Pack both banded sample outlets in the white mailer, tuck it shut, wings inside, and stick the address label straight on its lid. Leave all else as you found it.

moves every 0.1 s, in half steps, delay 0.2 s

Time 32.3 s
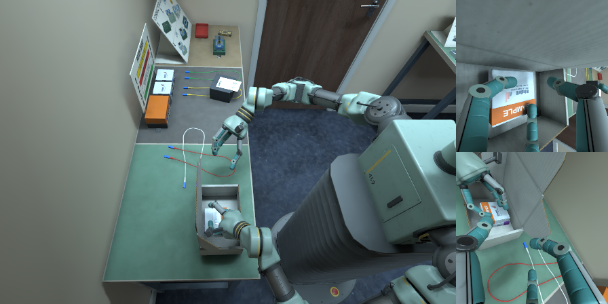C556 R498679371444552436427506568088t500423647i503502644m436538646e585673447 L500710324449564557457424548058t500537647i532482646m468482647e571690236

R492494512490502492500
R497496503 Li501498501
Li501497501m500497501
Lm500496501
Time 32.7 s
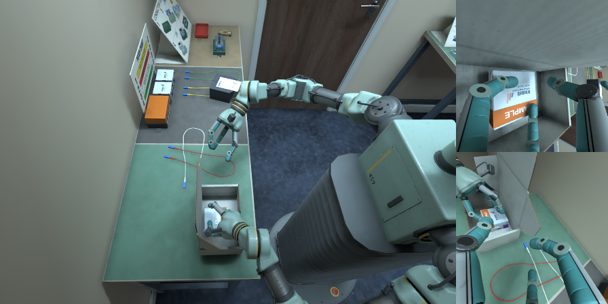C556 R496678374446550432429516568088t500423647i503502644m436538646e585672448 L500710324450564558458424549056t500537647i531484646m468484646e571690236

Li502496501
Lm500495501
Li502495501
Lm500495501
Lm500494501
R501498494 Li502495501
Li503495501m499494500
R501498494 Li503494501
Lm499494500
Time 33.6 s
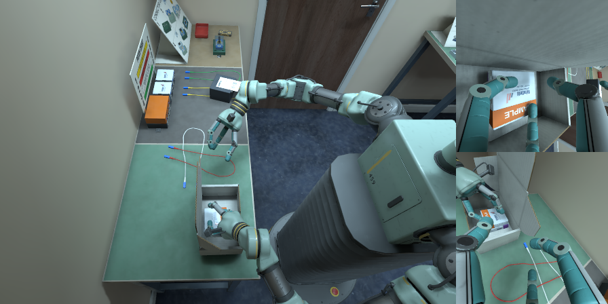C556 R496678374446550432429516568088t500423647i503502644m436538646e585672447 L500710324450564558458423548057t500537647i531483646m468483647e570690236

hold
Lm499494501
L503506497500500500500
Lt500515500
Lt500526500m499494501
hold
Lt500526496
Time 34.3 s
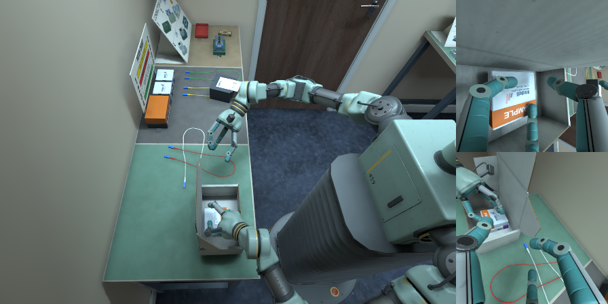C556 R496678374446550432429516568088t500423647i503502644m436538646e585672447 L500710324449564558458423548062t500544647i531482646m468482646e571690236

Lt500527493
Lt500525492
Lt500518494
Lt500512496
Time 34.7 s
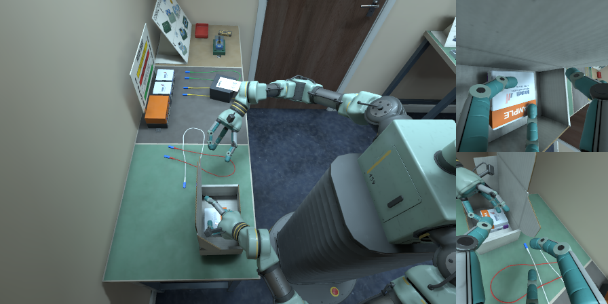C556 R496678374446550432429516568088t500423647i503502644m436538646e585672447 L500710324449564558458423548085t500578643i531482646m468482646e571690236

Lt500509497
Lt500508497
hold
hold
